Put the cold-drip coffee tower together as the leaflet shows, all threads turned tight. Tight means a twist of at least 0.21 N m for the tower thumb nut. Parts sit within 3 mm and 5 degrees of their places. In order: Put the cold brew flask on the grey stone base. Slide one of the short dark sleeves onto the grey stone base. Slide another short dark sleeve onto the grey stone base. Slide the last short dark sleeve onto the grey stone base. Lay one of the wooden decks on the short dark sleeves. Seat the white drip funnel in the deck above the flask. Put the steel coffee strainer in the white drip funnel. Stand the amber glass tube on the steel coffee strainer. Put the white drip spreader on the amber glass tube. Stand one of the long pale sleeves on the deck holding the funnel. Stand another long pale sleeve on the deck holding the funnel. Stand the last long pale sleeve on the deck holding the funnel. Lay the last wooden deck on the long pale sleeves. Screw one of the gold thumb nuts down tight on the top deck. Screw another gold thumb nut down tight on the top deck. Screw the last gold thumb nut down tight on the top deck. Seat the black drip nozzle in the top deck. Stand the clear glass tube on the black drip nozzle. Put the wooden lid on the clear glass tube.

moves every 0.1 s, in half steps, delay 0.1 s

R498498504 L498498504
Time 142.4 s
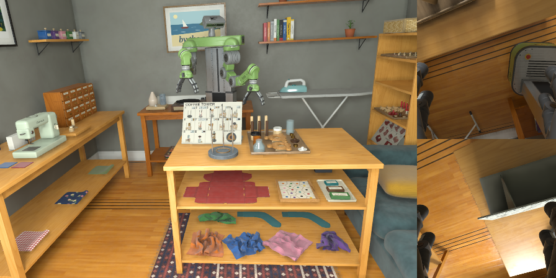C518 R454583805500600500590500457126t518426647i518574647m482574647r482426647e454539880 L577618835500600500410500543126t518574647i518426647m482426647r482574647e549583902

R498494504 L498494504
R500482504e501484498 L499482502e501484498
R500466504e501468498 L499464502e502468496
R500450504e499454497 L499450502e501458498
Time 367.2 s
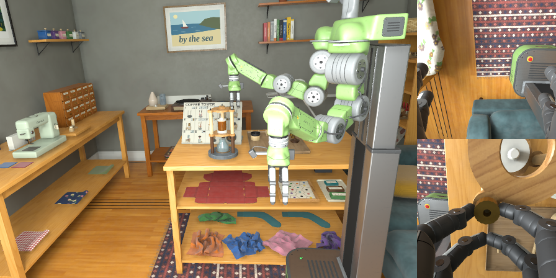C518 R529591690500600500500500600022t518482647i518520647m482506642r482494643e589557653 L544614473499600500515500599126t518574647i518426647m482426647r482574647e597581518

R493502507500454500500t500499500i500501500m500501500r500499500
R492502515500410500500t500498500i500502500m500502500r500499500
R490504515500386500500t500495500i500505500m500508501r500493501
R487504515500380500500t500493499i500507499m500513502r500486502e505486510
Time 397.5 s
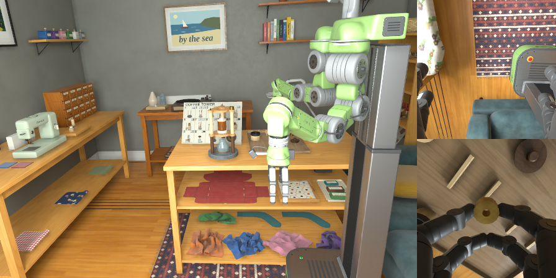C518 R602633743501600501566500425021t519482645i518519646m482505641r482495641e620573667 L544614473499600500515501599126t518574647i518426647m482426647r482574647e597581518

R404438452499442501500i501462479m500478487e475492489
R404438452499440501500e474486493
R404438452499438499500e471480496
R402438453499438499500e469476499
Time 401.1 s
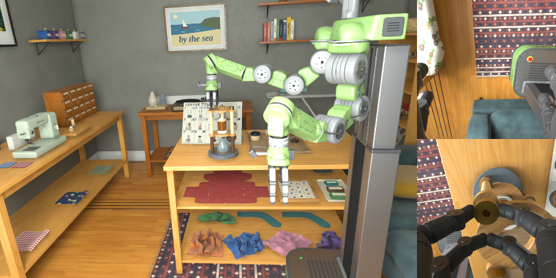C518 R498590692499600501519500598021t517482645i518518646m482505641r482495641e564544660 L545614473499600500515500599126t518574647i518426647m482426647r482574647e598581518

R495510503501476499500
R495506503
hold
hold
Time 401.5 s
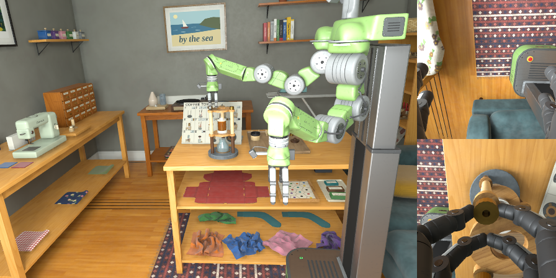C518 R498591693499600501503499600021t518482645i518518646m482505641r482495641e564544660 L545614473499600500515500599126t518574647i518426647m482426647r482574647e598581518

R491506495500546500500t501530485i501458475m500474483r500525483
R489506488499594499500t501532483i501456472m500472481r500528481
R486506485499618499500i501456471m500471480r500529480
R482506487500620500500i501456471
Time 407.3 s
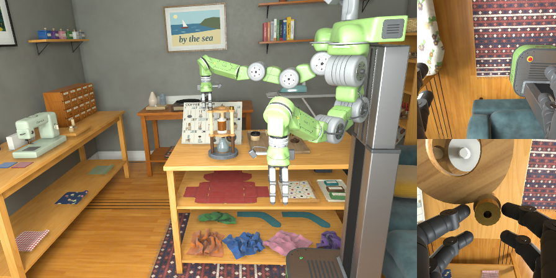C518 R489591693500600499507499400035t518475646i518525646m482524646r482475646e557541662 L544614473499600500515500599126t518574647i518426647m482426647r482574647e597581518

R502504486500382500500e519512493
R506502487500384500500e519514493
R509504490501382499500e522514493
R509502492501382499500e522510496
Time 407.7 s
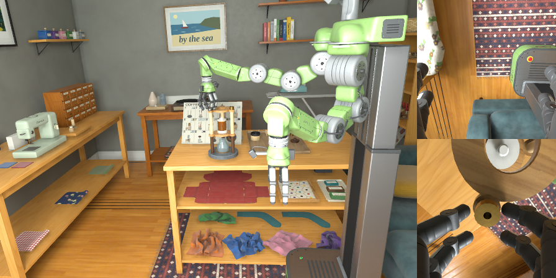C518 R491592690500600499579500438035t518475646i518525646m482524646r482475646e558544660 L544614473499600500515500599126t518574647i518426647m482426647r482574647e597581518

R510504495500382500500e523510499
R511504499500382500500e524510500
R512504505500382500500e524506503
R509504505500390497500e521504503
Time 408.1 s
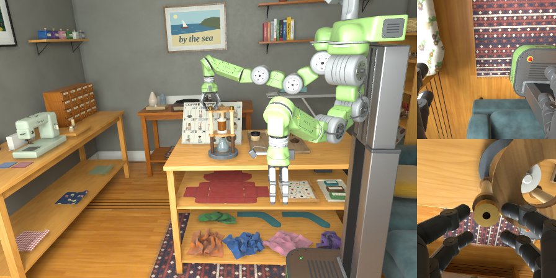C518 R494591689500600500599500517035t518475646i518525646m482524646r482475646e561546659 L544614473499600500515500599126t518574647i518426647m482426647r482574647e597581518

R504504504500428497500
hold
hold
R492502501500500500500
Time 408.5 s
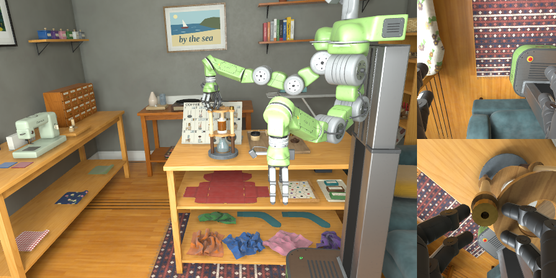C518 R497592690501600500576499565035t518475646i518525646m482524646r482475646e562546659 L545614473499600500515500599126t518574647i518426647m482426647r482574647e597581518

hold
hold
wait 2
R493504499
R492506501
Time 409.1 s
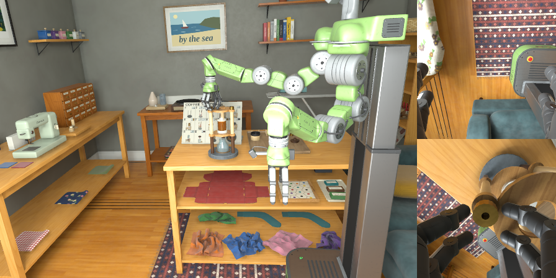C518 R496591690501600500576500565035t518475646i518525646m482524646r482475646e562546660 L544614473499600500515500599126t518574647i518426647m482426647r482574647e597581518

hold
hold
hold
R497500495t501505500i500495500m500495500r500505500
R498496493501500501500t501510500i500489500m500489500r500511500
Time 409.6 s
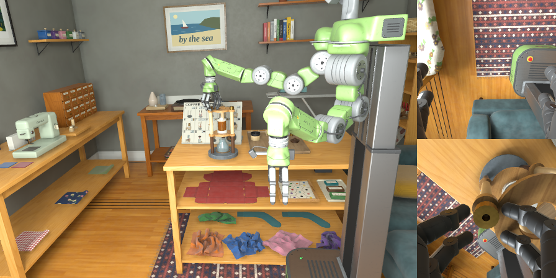C518 R496592690501600500576500565035t518475646i518525646m482524646r482476646e562546660 L544614473499600500515500599126t518574647i518426647m482426647r482574647e597581518

R498496496501498501500t500511500i500488500m500489500r500512500
Rt500502500i500496499m500497499r500504499
Rt500514493i500478489m500482490r500519490
R494504498500510500500t500527485i500461476m500467479r500533479
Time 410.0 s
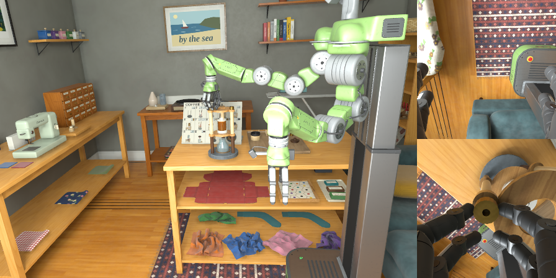C518 R497591690500600500576500565024t518480647i518520647m482515646r482486646e563546659 L544614473499600500515500599126t518574647i518426647m482426647r482574647e597581518

R487502494500552500500t500534480i500454468m500461472r500538472
R480500493500596500500t500533481i500456470m500470479r500529479
R476500494500620500500t500535480i500453469m500468478r500531478
R474500499500624500500
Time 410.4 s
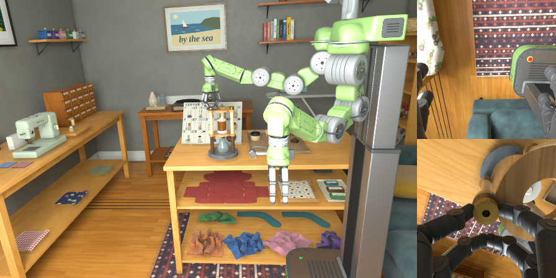C518 R495591689500600500597500526021t519482645i518518646m482505640r482495640e561548659 L544614473499600500515500599126t518574647i518426647m482426647r482574647e598581518

R475500502500626500500i500453468
R475500507500626500500
R477500511501626501500
R480500514503624500500
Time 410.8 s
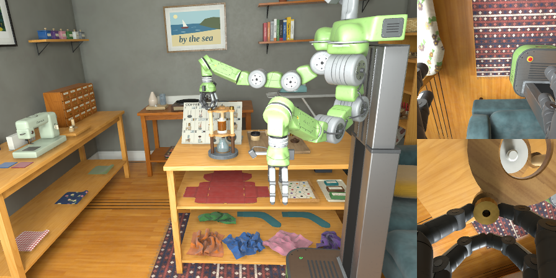C518 R491591689500600499581499442020t519482645i518518646m482504641r482495641e557550660 L544614473499600500515500599126t518574647i518426647m482426647r482574647e598581518

R483500517501624499500
R484502518500626500500
R488500519500626500500
R494500519500626500500
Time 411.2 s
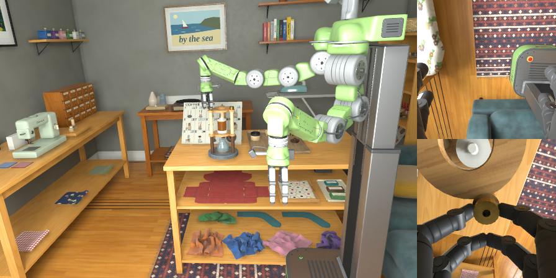C518 R489591693500600500506500400020t519482645i518518646m482504641r482495641e555550662 L544614473499600500515500599126t518574647i518426647m482426647r482574647e598581518

R497502519500626500500
R501502517500626500500
R504502514501624499500
R506502511500626497500
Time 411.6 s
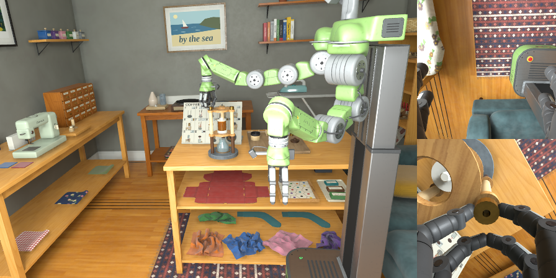C518 R491591696499600500427499432020t519482645i518518646m482504641r482495641e555552664 L544614473499600500515500599126t518574647i518426647m482426647r482574647e598581518

R509502508499626499500
R510502504500626500500
R510502498500626500500
R508502494499624499500
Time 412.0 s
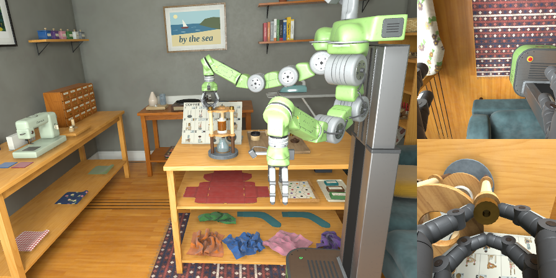C518 R495591697499600500401499514020t519482646i518518646m482504641r482495641e557556665 L544614473499600500515500599126t518574647i518426647m482426647r482574647e597581518

R508502491499624499500
R506500487499624499500
R503500484500626500500
R499502483500618500500
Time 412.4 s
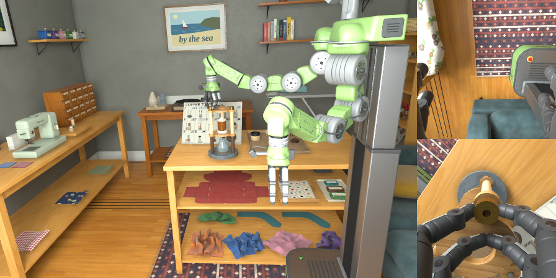C518 R498591695500600500448500586020t519482645i518518646m482504641r482495641e560557664 L544614473499600500515500599126t518574647i518426647m482426647r482574647e597581518

R496502489500576500500
hold
hold
R494500500500500500500
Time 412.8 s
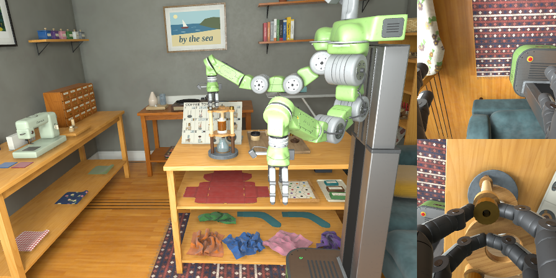C518 R498591693500600500491500600020t519482645i518518646m482504641r482495641e561558662 L544614473499600500515500599126t518574647i518426647m482426647r482574647e597581518

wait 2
Rt500527487i500462479m500475484r500525484
Rt500509497i500485495m500491496r500510496
Rt500499500i500500501m500500501r500500501
R493502502500492500500t500499500i500501500m500501500r500499500
R492502506500454500500t500499499i500501499m500501499r500499499
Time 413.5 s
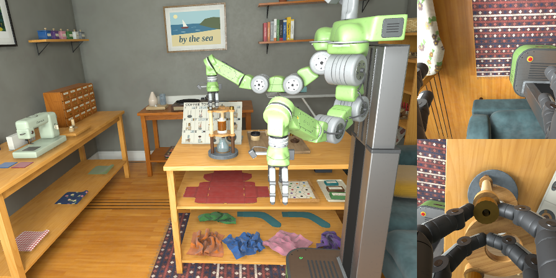C518 R498591693500600500491500600023t519481646i518519647m482505642r482494642e561557662 L544614473499600500515500599126t518574647i518426647m482426647r482574647e598581518

R489504512500412500500t500499499i500501499m500501499r500499499
R484504515500390500500t500495500i500504500m500507501r500493501
R481506515500386500500t500494501i500505500m500513503r500488503
R479506511500386500500t500496501i500504500m500514504r500487504
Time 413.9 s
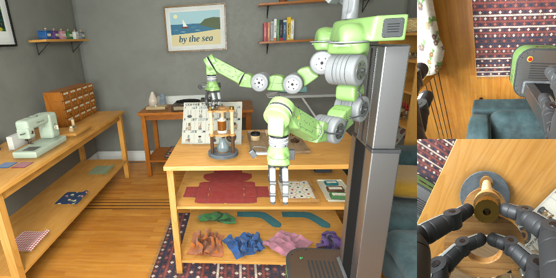C518 R498591696499600500443500582028t519478645i518522646m482508642r482491642e561554663 L545614473499600500515500599126t518574647i518426647m482426647r482574647e597581518

R479504508500384500500t500499500i500501500m500511503r500489503
R476502506500384500500t500501500m500507502r500493502
R476504503500384500500
R474504499501386501500m500503501
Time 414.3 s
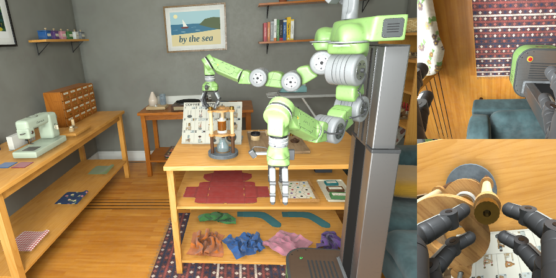C518 R495591697500600499401500514035t519475646i518525647m482522646r482478646e559548664 L544614473499600500515500599126t518574647i518426647m482426647r482574647e597581518

R474502496501384501500r500499500
R475502492500384500500r500499500
R478502489500384500500
R481502486501386501500e504498496
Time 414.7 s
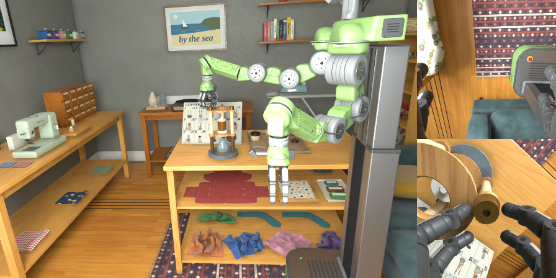C518 R491591697500600499422500437034t519475646i518525647m482525646r482476646e557542664 L544614473499600500515500599126t518574647i518426647m482426647r482574647e597581518

R485502484501386501500e507506493
R489504482501386499500e508512494
R491502484501384499500e511506494
R496504483500384500500e514510494
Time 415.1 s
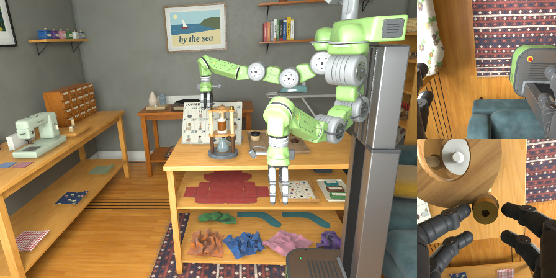C518 R489591693500600500492500400034t519475646i518525647m482525646r482475646e556541662 L544614473499600500515500599126t518574647i518426647m482426647r482574647e597581518

R499502483500384500500e518514492
R503504484500384500500e519512493 Le512498508
R506504487501384499500e522510493 Le512500508
R511504491501384499500e522514496
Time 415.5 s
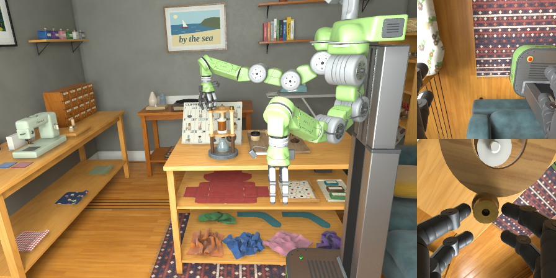C518 R490591690500600500568500427034t519475646i518525647m482525646r482475646e558543660 L544614473499600500515500599126t518574647i518426647m482426647r482574647e598581518

R511504494500384500500
R511502496499384499500e525508498
R513504501500384497500e523510501
R512504505501384499500e524512503
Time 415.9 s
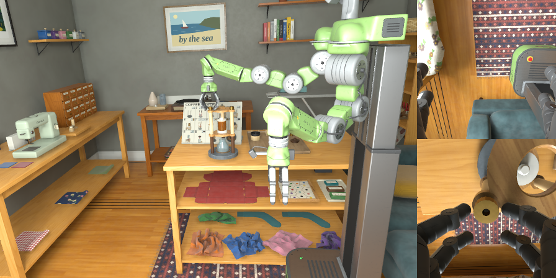C518 R494591688499600500600501500034t519475646i518525647m482525646r482475646e561545659 L544614473499600500515500599126t518574647i518426647m482426647r482574647e597581518

R509502508500392500500
R504504504500430500500
R499504501
hold
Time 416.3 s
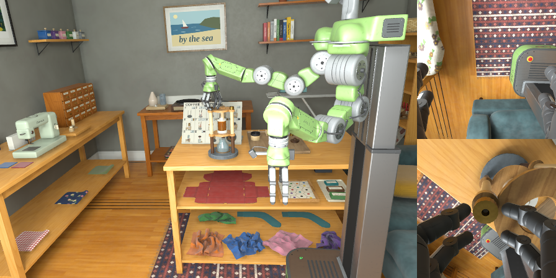C518 R497591690499600500577500564034t519475646i518525647m482525646r482475646e564546659 L544614473499600500515500599126t518574647i518426647m482426647r482574647e597581518

hold
R493504499500498497500t500502500i500497500m500497500r500502500e506506502
R491502498t500508500i500492500m500492500r500508500
Rt500511500i500488500m500488500r500511500
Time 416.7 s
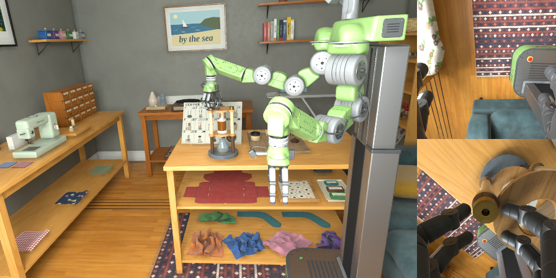C518 R497591690500600500575500566033t519476646i518525647m482525646r482476646e563546659 L544614473499600500515500599126t518574647i518426647m482426647r482574647e597581518

Rt500508500i500492500m500492500r500508500
Rt500507496i500485494m500488495r500511495
R493504499500510500500t500520489i500467482m500473484r500527485
R487504497500550500500t499532480i500453467m500461471r500539472
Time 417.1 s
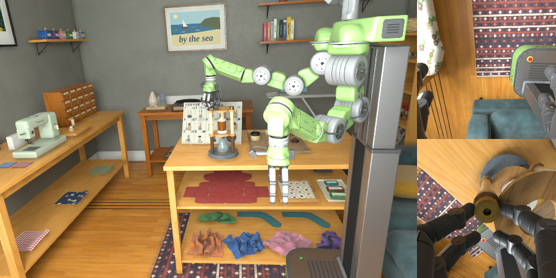C518 R497591689501600500575499566023t519482647i518520648m482513646r482486645e563546659 L545614473499600500515500599126t518574647i518426647m482426647r482574647e597581518

R480502493500596500500m500469477r500531478
R476502494500620500500t500535480i500453468m500468478r500531478
R473502497500624500500m500469478
R475502502500624500500
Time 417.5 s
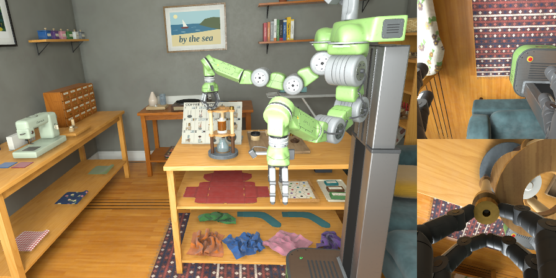C518 R494591689501600500599500517020t518483645i518518646m482504640r482495640e560549659 L544614473499600500515500599126t518574647i518426647m482426647r482574647e597581518

R473502506500624500500
R475502510500626500500
R478502513501626499500
R481502515501624499500
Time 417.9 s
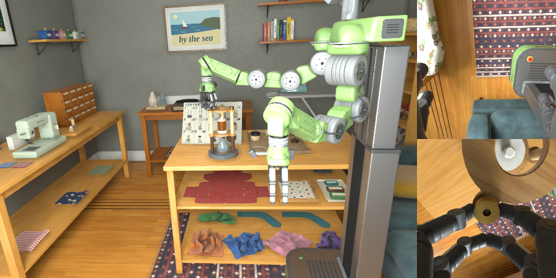C518 R491591690500600499576499434020t519483645i518518646m482504641r482495640e556551661 L544614473499600500515500599126t518574647i518426647m482426647r482574647e597581518

R484502518501624501500
R488502519501626501500
R494502519500626500500
R497502519500626500500
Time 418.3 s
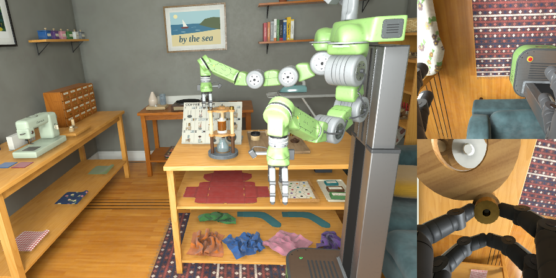C518 R489591693499600500497500400020t519483645i518518646m482504641r482495640e555551663 L544614473499600500515500599126t518574647i518426647m482426647r482574647e597581518

R500502516500626500500
R505502512500624500500
R506502511499624499500
R507504507499624499500
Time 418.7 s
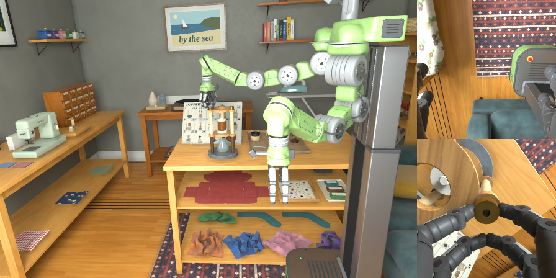C518 R491591697499600500421499439020t519483645i518519646m482504641r482495640e556553665 L545614473499600500515500599126t518574647i518426647m482426647r482574647e597581518

R509502502499626499500
R508502497500626500500
R508502494500626500500
R506502490499624499500
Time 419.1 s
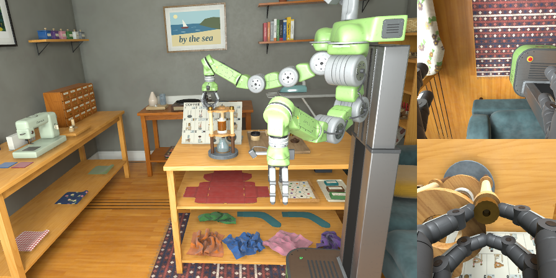C518 R495591697499600501403499523020t519482645i518518646m482504641r482495640e558558665 L544614473499600500515500599126t518574647i518426647m482426647r482574647e597581518

R503502487499626499500
R500502484499626499500
R499502483500618500500
R495502488500576500500
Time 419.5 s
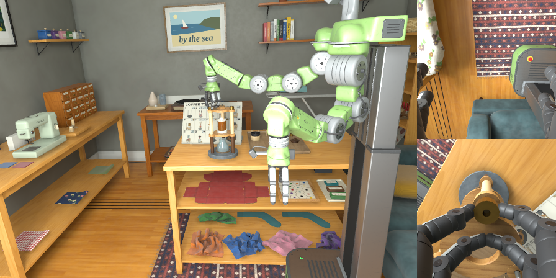C518 R498591695500600501456500590020t518483645i518518646m482504641r482495640e560558663 L545614473499600500515500599126t518574647i518426647m482426647r482574647e597581518

R491502495500530500500
Ri499452467
R492502501
Rt500526487i499461478m500475484r500525485
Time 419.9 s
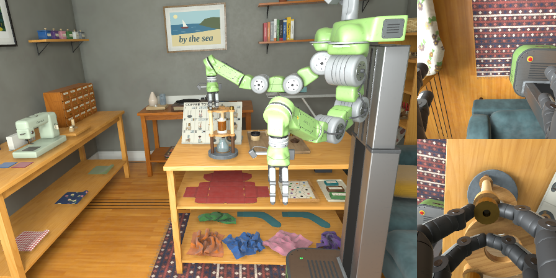C518 R498591693500600501489499599020t518483645i518518646m482504641r482495640e561558662 L545614473499600500515500599126t518574647i518426647m482426647r482574647e597581518

Rt500509497i500485495m500491496r500509496
Rt500499500i500500501m500500501r500500501
Rt500499500i500501500m500501500r500499500
R492504501500492500500t500499499i500501499m500501499r500499499
R491504508500452500500t500499499i500501499m500501499r500499499
